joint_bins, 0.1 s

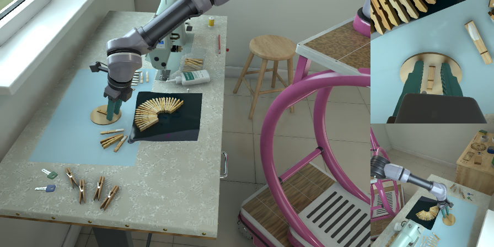R joints -58 86 19 37 -57 56 -134, 634 642 19, 30 13 -95, -39 92 0, 24. Camera -143 963 687, 59 -47 -66, -62 -78 0

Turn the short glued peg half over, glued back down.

128 127 128 130 128 128 128 77
